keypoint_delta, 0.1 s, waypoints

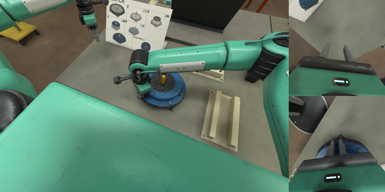R -19 515 292, -3 100 -1, -45 0 89, 15. L -253 413 586, 1 100 -1, 33 -1 -94, 46. Base. Camera 1402, 0 88 47, 100 0 0

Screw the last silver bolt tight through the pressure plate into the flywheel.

R505500511502500505507500497 L502500501499500499498500499
